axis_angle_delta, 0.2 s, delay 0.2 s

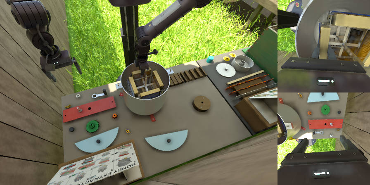R 487 -366 430, 0 0 -100, 23 -97 0, 110. L 361 16 233, -4 -1 -100, 99 16 -4, 23. Base. Camera 957 -88 945, -52 7 -85, 16 99 -1

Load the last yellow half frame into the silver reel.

right position: 0.0 -0.1 0.0
left position: -0.1 0.0 -0.2; rotation: 0.46 0.86 0.22 0.1; gripper: 0.0
base: 0.0 0.0 0.0
